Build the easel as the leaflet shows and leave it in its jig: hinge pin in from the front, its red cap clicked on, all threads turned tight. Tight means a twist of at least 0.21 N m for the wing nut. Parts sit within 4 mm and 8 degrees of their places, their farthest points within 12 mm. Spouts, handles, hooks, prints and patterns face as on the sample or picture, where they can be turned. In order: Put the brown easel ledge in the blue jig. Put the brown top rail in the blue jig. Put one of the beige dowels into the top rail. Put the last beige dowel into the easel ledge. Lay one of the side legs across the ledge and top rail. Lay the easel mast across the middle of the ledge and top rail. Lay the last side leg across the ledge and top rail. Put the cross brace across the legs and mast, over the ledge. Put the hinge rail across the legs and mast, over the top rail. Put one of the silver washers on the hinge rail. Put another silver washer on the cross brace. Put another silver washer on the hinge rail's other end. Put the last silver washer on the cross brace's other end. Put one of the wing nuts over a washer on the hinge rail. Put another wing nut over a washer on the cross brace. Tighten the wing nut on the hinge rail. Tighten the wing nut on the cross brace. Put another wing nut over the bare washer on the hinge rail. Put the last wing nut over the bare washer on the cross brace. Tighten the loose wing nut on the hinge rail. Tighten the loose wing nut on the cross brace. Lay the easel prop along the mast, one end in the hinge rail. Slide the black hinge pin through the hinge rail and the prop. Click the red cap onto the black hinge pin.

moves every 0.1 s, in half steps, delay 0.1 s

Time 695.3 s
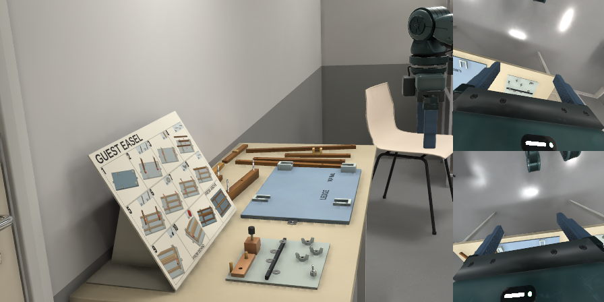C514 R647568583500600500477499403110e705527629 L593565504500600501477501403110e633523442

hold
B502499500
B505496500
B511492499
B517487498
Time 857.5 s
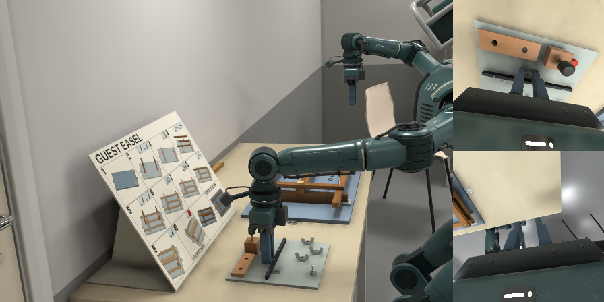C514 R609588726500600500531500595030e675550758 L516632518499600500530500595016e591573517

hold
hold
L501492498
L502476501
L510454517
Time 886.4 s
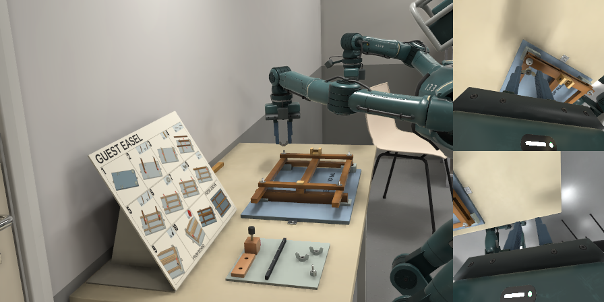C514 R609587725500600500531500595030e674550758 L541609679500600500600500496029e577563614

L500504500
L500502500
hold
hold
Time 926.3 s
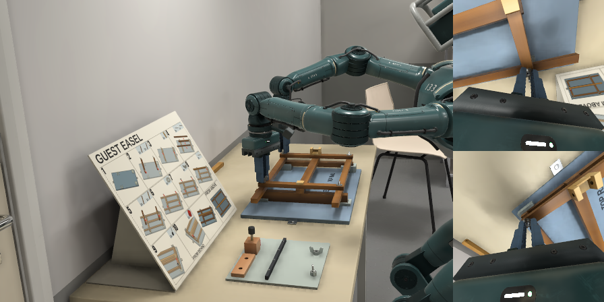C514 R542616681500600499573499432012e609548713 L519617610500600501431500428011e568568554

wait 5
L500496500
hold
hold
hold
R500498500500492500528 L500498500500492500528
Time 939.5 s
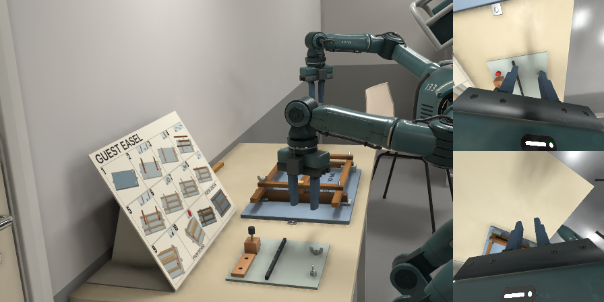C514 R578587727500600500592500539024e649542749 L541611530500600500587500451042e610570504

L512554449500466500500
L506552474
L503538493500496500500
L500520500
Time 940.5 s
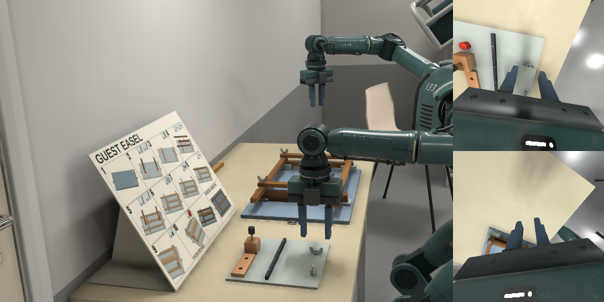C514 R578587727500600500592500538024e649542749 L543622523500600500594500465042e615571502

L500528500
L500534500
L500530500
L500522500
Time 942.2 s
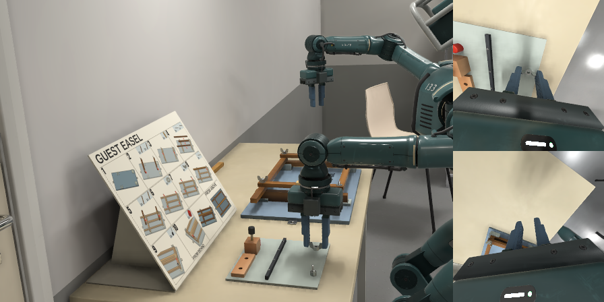C514 R578587727500600500592500538024e649542749 L543622523500600500594501465029e615571502

L509426525
L518436551498500499500
L525458575
L531480593500498500500
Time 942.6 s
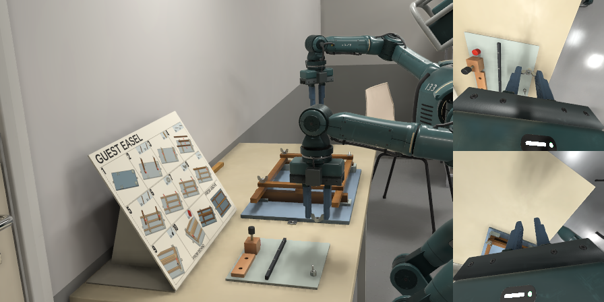C514 R578587727500600500592500538024e649542749 L547611533499600499594500465029e613570502

L535492601
L536494601
L536492601e466492519
L535492599501498498500e460488523
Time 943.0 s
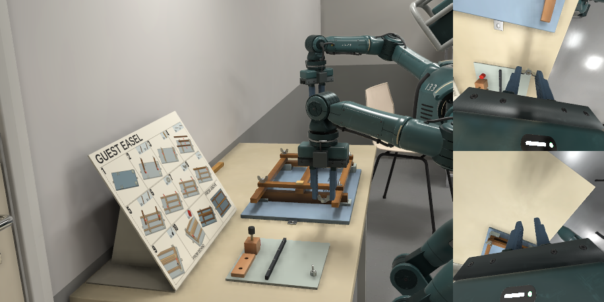C514 R578587727500600500592500538024e649542749 L554609554499600499594500466029e608569505

L535492599e456484528
L535494599e450488532
L535492601
L535492601
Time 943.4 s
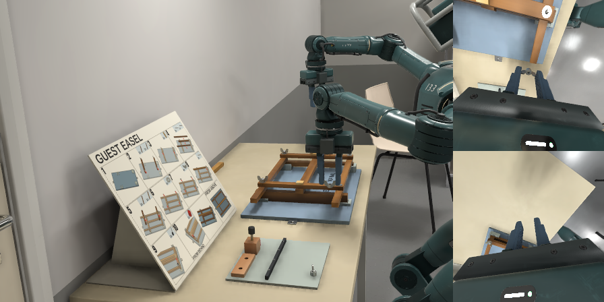C514 R578587727500600500592500538024e649542749 L562608579500600499594500467029e597566512

L535492601
L535492601502498501500
L535492601
L535492599501498498500e442478578
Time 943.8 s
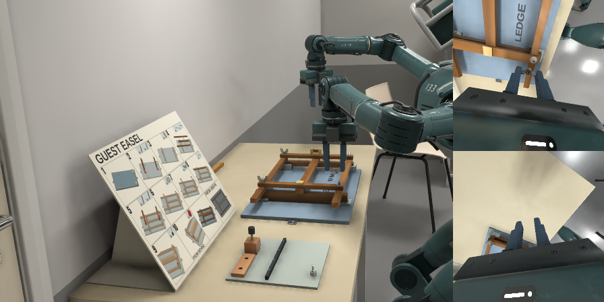C514 R578587727500600500592500538024e649542749 L568606598499600500595501468029e583563526

L535492601e445474588
L535492601
L536492601
L535492599502498501500
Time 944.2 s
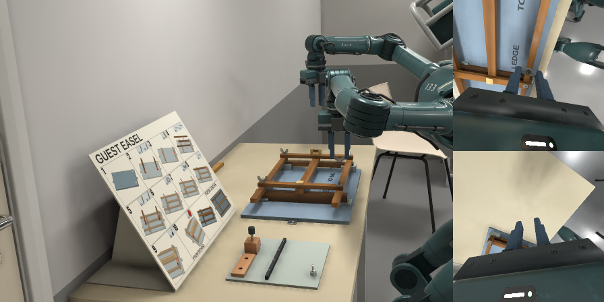C514 R578587727500600500592500538024e649542749 L577604622500600499595500468029e572559546

L535490599
L535490601
L535492601
L535492601e498480605
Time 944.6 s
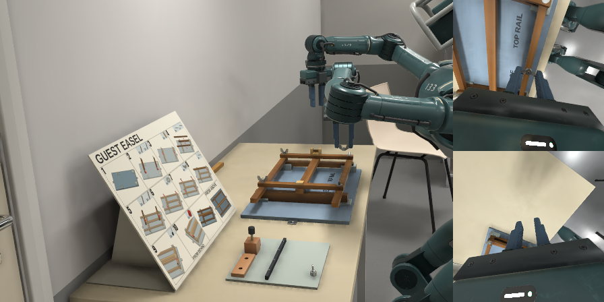C514 R578587727500600500592500538024e649542749 L583602641500600500595500469029e567555569

L535492601500498500500e507480604
L534496596e512488598
L527518576e510504575
L518540551
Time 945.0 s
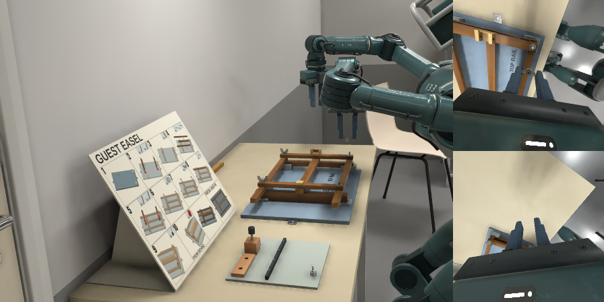C514 R578587727500600500592500538024e649542749 L590604662500600499595500470029e569553590

L509542525
L501526509
L498514499
L499510497
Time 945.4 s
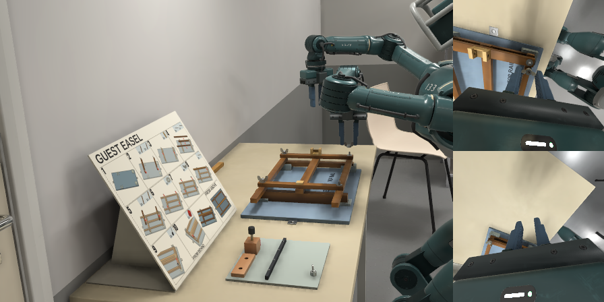C514 R578587727500600500592500538024e649542749 L591609664500600500595500470029e570556593

L500506500
hold
hold
L500500500
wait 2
L502504505
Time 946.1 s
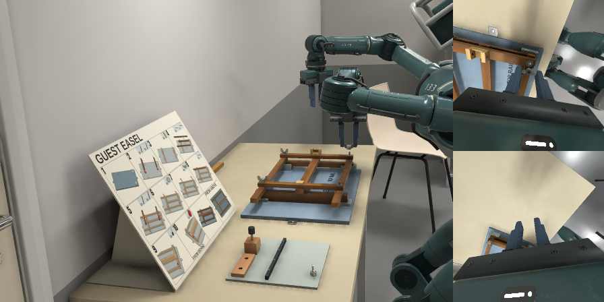C514 R578587727500600500592500538024e649542749 L591610664500600500595500470029e569557593

L506508511502500501500
L506510511
L504508506
L499508502
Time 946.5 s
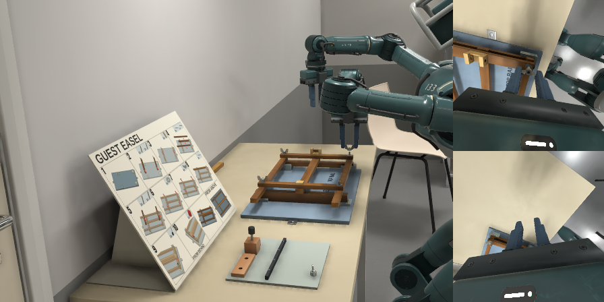C514 R578587727500600500592500538024e649542749 L592612666500600501595500470029e570557595

L498508499
L500508500
L502506501
hold
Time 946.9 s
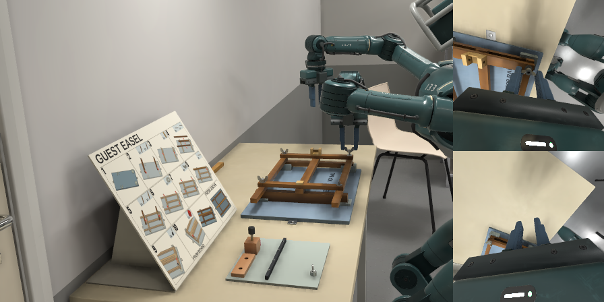C514 R578587727500600500592500538024e649542749 L592613666500600501595501470029e570558595

L500502500
hold
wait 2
L500504500
L500508500
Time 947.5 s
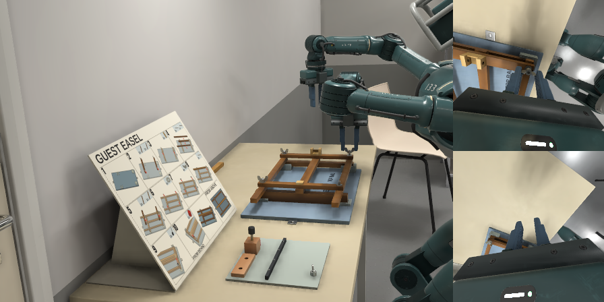C514 R578587727500600500592500538024e649542749 L592614666500600501595501470029e570558595

L500508500
hold
hold
L500504500501500498510
L500504500500500500509
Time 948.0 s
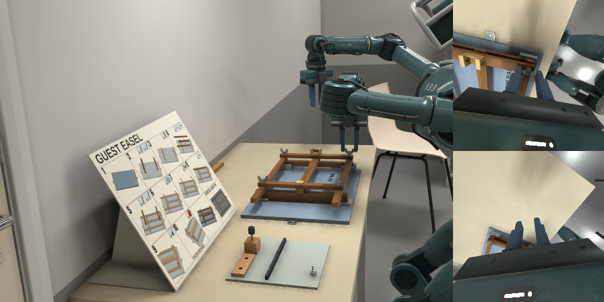C514 R578587727500600500592500538024e649542749 L592614666500600501595500470030e569559595

hold
L500500500500500500500
hold
hold
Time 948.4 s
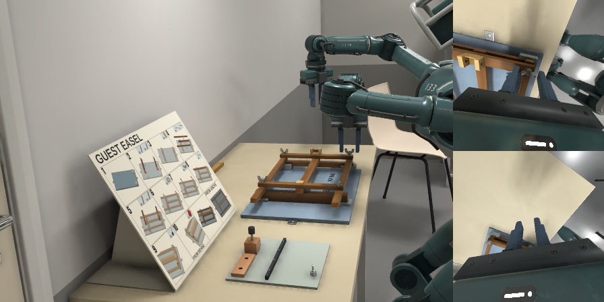C514 R578587727500600500592500538024e649542749 L592615666500600501595500470038e569559595

hold
L500486500
L498470499
L496448490
L491438475500498500489
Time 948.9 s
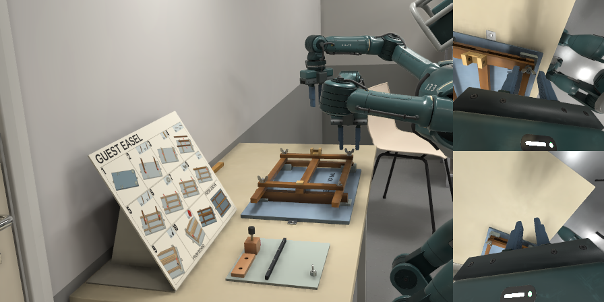C514 R578587727500600500592500538024e649542749 L591609665500600501595500470038e570556594

L481456440
L470484410498496499500
L464502397498496499500
L465506395500496500500
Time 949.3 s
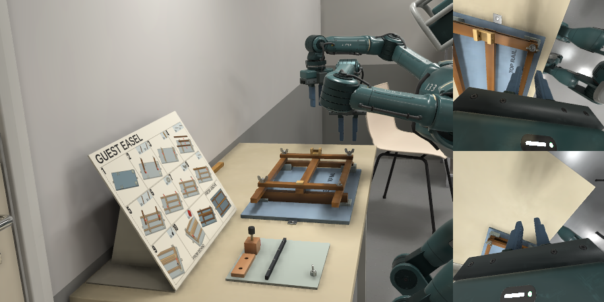C514 R578587727500600500592500538024e649542749 L587603651500600501596500472027e567555576

L467508396500496500500
L465508395498496499500
L463506394498496499500e524508389
L465506395500496500500
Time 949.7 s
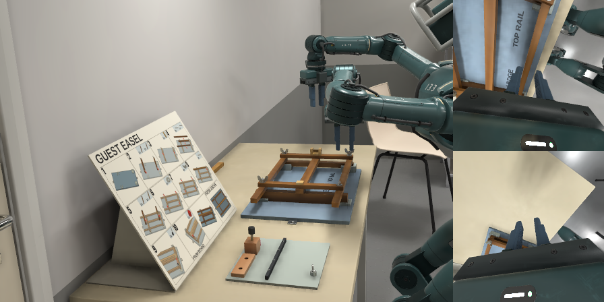C514 R578587727500600500592500538024e649542749 L580605629500600501597500475027e570558552

L466506398500496500500
L465508395497496501500
L463506394497496501500
L465506395498496499500
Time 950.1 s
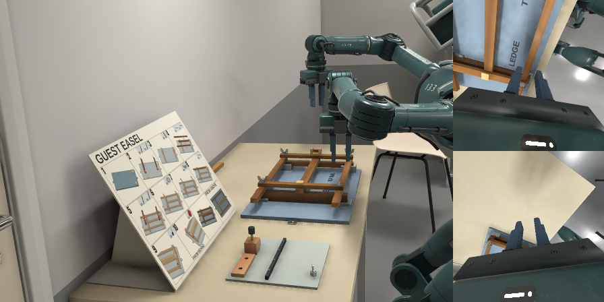C514 R578587727500600500592500538024e649542749 L571606603500600501598501478027e580562529

L464506397498496499500
L464506397500496500500
L465506395500496500500
L465506395498496499500
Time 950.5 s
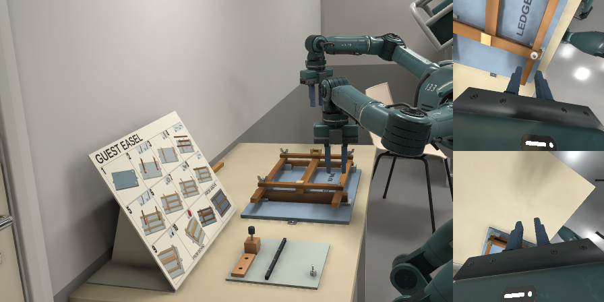C514 R578587727500600500592500538024e649542749 L565607583500600501598500481027e595567513

L464506397497496501500
L465508395499496502500
L465506395500496500500
L463506394500496500500
